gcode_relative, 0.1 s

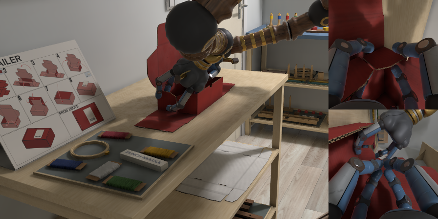R 576 -47 118, -1 100 -8, 71 7 71, 10, tips 0 -15 179, 15 0 179, 0 15 179, -16 -1 179. L 599 98 52, 68 -1 -73, 53 70 48, 71, tips 0 40 179, 40 0 179, -1 -51 179, -39 1 179. Base. Camera -83 1254 485, 49 -81 -33, -86 -51 -5

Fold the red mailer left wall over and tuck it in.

T1 G91 G1 X0.0 Y0.0 Z0.0 A0.0 B0.0 C0.0 S10.9
T2 G91 G1 X-9.8 Y0.5 Z12.5 A0.0 B0.0 C0.0 S64.9
T2 M100 (middle) 0.3 1.9 -0.1
